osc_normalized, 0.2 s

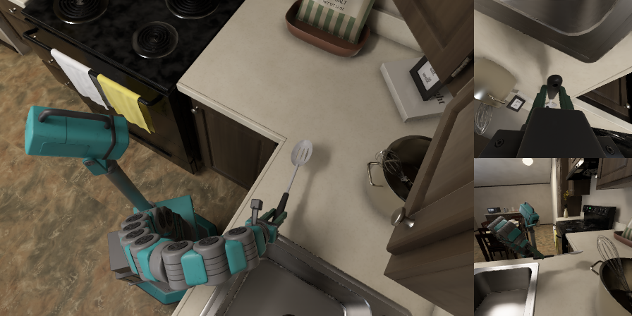R 417 -124 994, 58 41 -70, -77 55 -31, 24. Camera 240 -348 1961, 10 40 -91, 97 -24 0

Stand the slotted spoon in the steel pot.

[0.065, 0.014, 0.155, -0.175, -0.129, 0.001, 0.99]
